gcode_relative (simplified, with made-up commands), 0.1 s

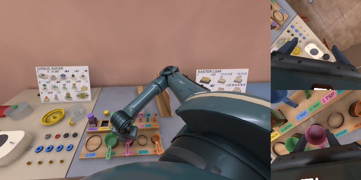R 298 -168 72, 11 -15 -98, -81 -59 0, 60. L 420 332 401, -1 0 -100, 0 100 0, 110. Base. Head -40 38. Camera 96 -55 566, 61 -50 -61, -64 -77 0

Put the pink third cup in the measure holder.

T1 G91 G1 X0.4 Y0.6 Z-2.2 A0.0 B0.0 C0.0 S49.9
